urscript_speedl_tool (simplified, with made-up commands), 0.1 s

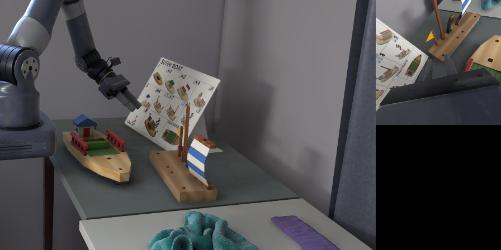R -137 512 1931, 75 58 -31, -39 0 -92, 31. Base. Camera 689, 2 28 96, 100 -8 0

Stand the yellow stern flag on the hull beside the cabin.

speedl(in_tool([0.067, -0.036, 0.094, -0.52, -0.03, 0.46]), a=5)
rq_move(183)
set_base([0.000, 0.000, 0.00])
